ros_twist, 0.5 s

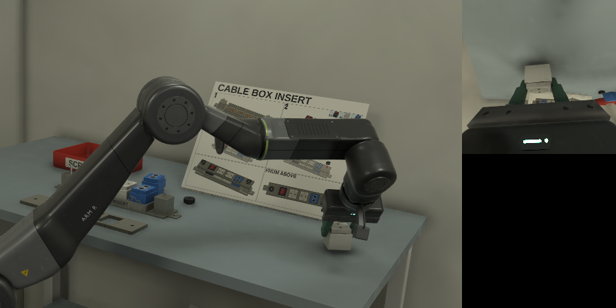R 755 11 891, 18 61 -77, -96 29 1, 47. Base. Camera 30 -1039 1352, 40 89 -24, 92 -39 8

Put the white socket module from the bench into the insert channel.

twist: {linear: {x: -0.044, y: 0.044, z: 0.164}, angular: {x: -0.01, y: -0.02, z: 0.30}}
gripper: {position: 0.037}
cmd_vel: {linear: {x: 0.000, y: 0.000}, angular: {z: 0.000}}
